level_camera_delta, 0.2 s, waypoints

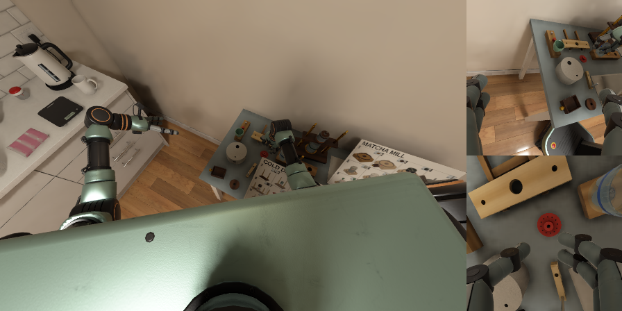R 195 774 422, -2 99 15, 68 13 -72, 32, tips 0 -25 145, 12 24 146, -12 23 147. L -298 576 418, 65 67 37, 69 -31 -65, 126, tips 0 75 145, 12 -74 147, -12 -74 147. Base. Camera 891, 0 90 43, 100 0 0

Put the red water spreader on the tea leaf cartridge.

R501540501488500499501t500500500i500500500m500500500 L500500501500500500500 B500500500
